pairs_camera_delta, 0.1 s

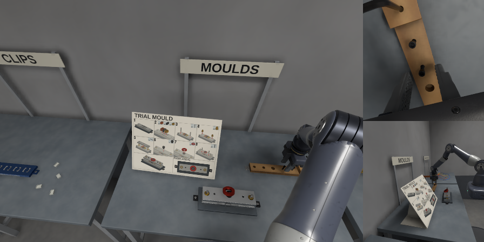R 508 216 839, 0 72 69, -10 69 -72, 37. Base. Camera 796, 0 -72 -69

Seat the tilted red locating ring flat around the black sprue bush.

position x=-15 y=-19 z=-26 rotation rx=-2.4 ry=+0.3 rz=-0.3 grip=+32 | base forward=+0 left=+0 turn_left=+0.0
